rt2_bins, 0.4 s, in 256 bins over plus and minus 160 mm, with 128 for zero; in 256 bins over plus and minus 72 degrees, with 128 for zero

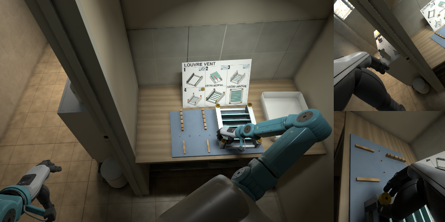R 285 -490 96, 1 0 -100, 100 9 1, 28, tips 13 25 124, 22 68 125, 4 67 124. L 434 217 599, 0 -1 -100, -82 57 0, 96, tips 15 12 123, 21 -106 124, 4 -106 125. Base. Camera 73 108 1216, 43 -38 -82, -71 -70 -4

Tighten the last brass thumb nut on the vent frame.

0 127 128 128 128 129 142 195 129 131 128 128 126 128 128 128 128 128 128 128 128 128 128 0 128 128 128 128 128 128 128 128 128 128 128 128
